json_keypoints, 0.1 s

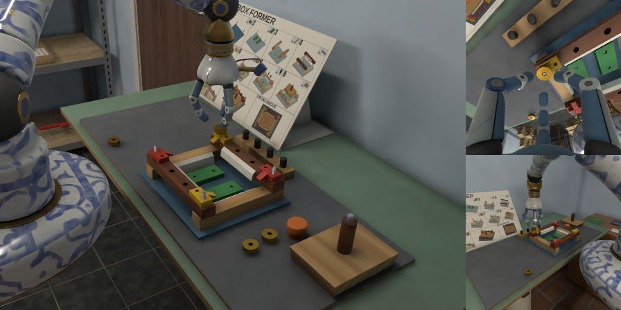R 521 98 123, 1 2 -100, -89 -46 -2, 39, tips 0 -27 147, 24 14 146, -24 14 146. Base. Camera 1 -744 609, 48 71 -51, 84 -54 3
{"arm": {"points": [519.8, 95.8, 242.9, 546.9, 112.1, 123.4, 494.5, 84.7, 122.4], "thumb": [0.0, -27.2, 146.9], "index": [24.0, 14.2, 146.5], "middle": [-23.7, 14.3, 146.3]}, "base": [0.0, 0.0, 0.000]}

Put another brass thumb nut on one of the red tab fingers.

{"arm": {"points": [504.1, 113.1, 253.2, 525.8, 134.9, 133.5, 482.1, 94.7, 133.0], "index": [24.1, 13.8, 146.4], "middle": [-23.5, 14.7, 146.5]}}
